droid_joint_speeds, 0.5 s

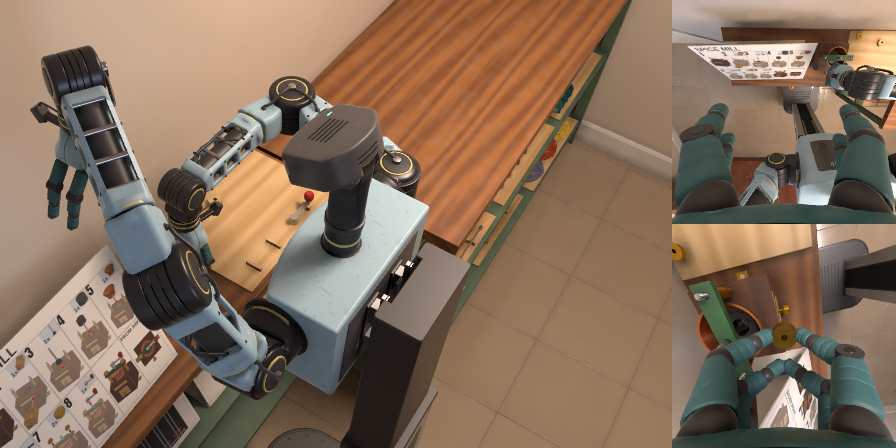R joints 90 20 -92 107 90 -88 -81, 381 -1 167, -1 -1 -100, -98 21 1, 18, tips 18 -17 130, 19 17 131, -19 5 126, -19 -5 126. L joints 170 24 -138 71 -27 115 -61, 376 213 583, 0 0 -100, 0 -100 0, 112, tips 19 66 131, 19 -66 131, -19 -66 131, -19 66 131. Torso joints 774. Base. Camera -318 835 1572, 27 -59 -76, -85 -51 9

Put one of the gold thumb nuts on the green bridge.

[0.04, -0.38, 0.00, -0.71, 0.07, -0.02, -0.37, 0.97, 0.000, 0.000, 0.000, 0.000, 0.000, 0.000, 0.000, 0.000, 0.000, 0.000, 0.000, 0.000, 0.00, 0.00, 0.00, 0.00, 0.00, 0.00, 0.00, 0.00, 0.000, 0.000, 0.000, 0.000, 0.000, 0.000, 0.000, 0.000, 0.000, 0.000, 0.000, 0.000, 0.000, 0.000, 0.000, 0.000]
